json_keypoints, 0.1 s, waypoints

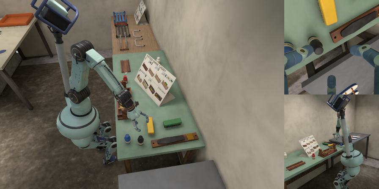R 258 -400 185, 26 -37 -89, 28 -86 44, 75, tips 0 -46 147, 40 23 147, -39 23 147. Base. Camera -24 -955 1139, 32 61 -73, 88 -47 -1
{"arm": {"points": [226.9, -355.8, 292.1, 244.1, -359.4, 164.2, 270.9, -440.9, 205.7], "thumb": [0.0, -45.8, 146.6], "index": [39.5, 22.5, 146.7], "middle": [-39.5, 22.8, 146.6]}, "base": [0.0, 0.0, 0.000]}

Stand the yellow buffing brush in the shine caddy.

{"arm": {"points": [320.6, -302.2, 266.1, 311.2, -302.0, 137.5, 385.9, -352.5, 166.9], "thumb": [0.0, -45.9, 146.6], "index": [39.8, 22.6, 146.7], "middle": [-39.7, 22.6, 146.3]}, "base": [0.4, 0.5, 0.000]}
